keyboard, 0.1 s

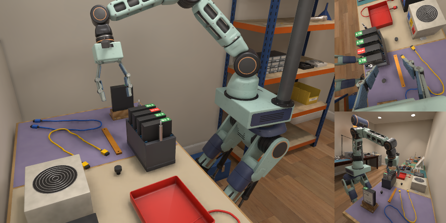R -183 356 857, 20 91 -36, -88 0 -47, 85. Base. Camera 569, 1 44 90, 100 -1 0

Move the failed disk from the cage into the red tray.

> d23 f2 s6 k4 l2 z33
